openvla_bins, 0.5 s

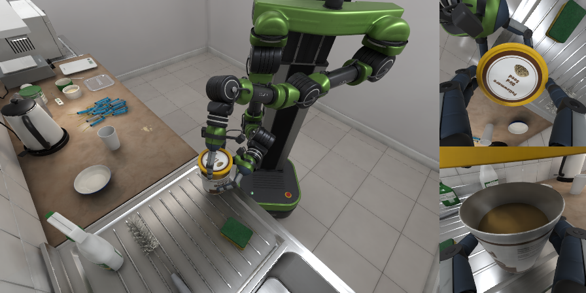R -14 109 757, -92 40 -3, -33 -71 62, 90, tips 0 -53 146, 12 55 147, -12 55 147. L -15 44 685, -3 67 74, -25 72 -65, 109, tips 0 63 147, 12 -64 147, -12 -64 147. Camera 765, 3 -67 -74

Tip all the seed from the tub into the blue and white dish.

114 120 136 128 126 126 155 128 118 130 128 136 129 128 137 129 125 151 107 114 149 158 191 128 138 128 128 120 128 128 120 128
